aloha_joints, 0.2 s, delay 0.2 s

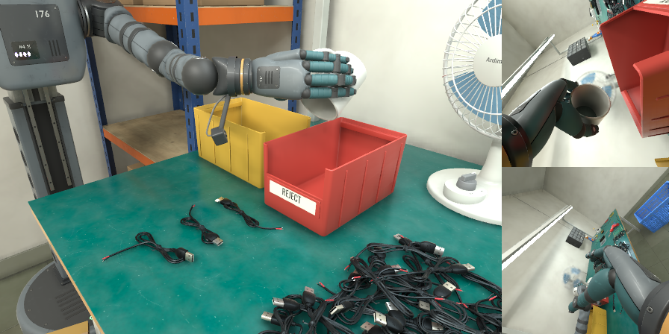R joints 48 55 -1 96 -75 54 -109, 504 -226 442, 18 98 12, 98 -17 -7, 96, tips 15 -12 123, 21 106 124, 4 106 125, -13 107 122, -28 104 102. L joints 70 8 -48 37 -41 -63 9, 704 313 213, 17 98 -15, -97 14 -19, 70, tips 16 -7 125, 21 -93 126, 4 -93 125, -12 -89 122, -28 -91 108. Torso joints 633. Camera 1070 -190 351, -68 60 -43, 66 75 0
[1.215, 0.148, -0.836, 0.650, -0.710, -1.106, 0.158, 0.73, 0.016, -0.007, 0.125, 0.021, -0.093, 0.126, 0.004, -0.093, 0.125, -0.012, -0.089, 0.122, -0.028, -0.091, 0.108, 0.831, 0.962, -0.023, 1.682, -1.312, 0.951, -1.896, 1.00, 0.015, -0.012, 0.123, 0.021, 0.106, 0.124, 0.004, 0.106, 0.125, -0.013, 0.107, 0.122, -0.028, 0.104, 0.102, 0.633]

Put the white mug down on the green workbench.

[1.213, 0.096, -0.741, 0.736, -0.679, -1.255, 0.289, 0.58, 0.016, -0.041, 0.119, 0.020, -0.077, 0.127, 0.005, -0.078, 0.124, -0.012, -0.087, 0.122, -0.028, -0.091, 0.109, 0.831, 0.963, -0.022, 1.682, -1.312, 0.951, -1.896, 1.00, 0.015, -0.012, 0.123, 0.021, 0.106, 0.124, 0.004, 0.106, 0.125, -0.013, 0.107, 0.122, -0.028, 0.104, 0.102, 0.633]
